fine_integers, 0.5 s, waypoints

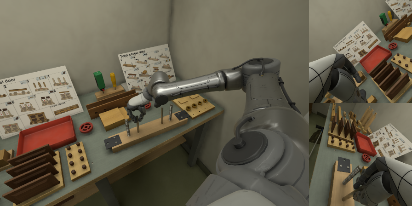R 564 -328 938, 0 -1 -100, 70 72 -1, 3, tips 17 39 134, 26 58 136, 7 58 135, -11 45 62. L 575 239 1117, 0 0 -100, -94 34 0, 8, tips 17 -33 123, 18 -68 123, 6 -47 80, -11 -43 71. Base. Head -41 40. Camera 119 -56 1478, 58 -50 -65, -65 -76 0
56401,-32764,93844,11771,29063,-159,320,1657,3866,13429,2598,5849,13551,675,5764,13531,-1058,4535,6209,57460,23907,111736,17986,-25733,-18,817,1676,-3315,12270,1806,-6848,12348,636,-4655,7978,-1069,-4339,7134,0,0,0,-7108,7005

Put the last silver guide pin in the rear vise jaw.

56410,-32742,93765,11789,29106,5,1348,1575,3229,13454,2619,6594,13576,677,6581,13535,-1053,4422,6308,57496,23837,111729,17983,-25729,-13,848,1656,-3305,12272,1795,-6876,12429,618,-4674,8008,-1067,-4338,7143,8,20,-1,-7083,7011
